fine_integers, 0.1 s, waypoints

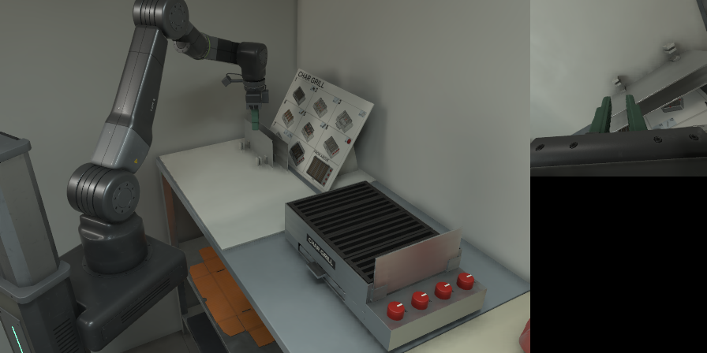R 662 2 1013, 0 0 -100, 85 52 0, 20. Base. Camera -492 -814 1603, 72 49 -48, 55 -83 -2
66160,233,101329,15384,27381,-46,2042,0,0,0

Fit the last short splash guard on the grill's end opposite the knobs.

68812,1738,100979,21138,23233,-63,2042,10,-5,5
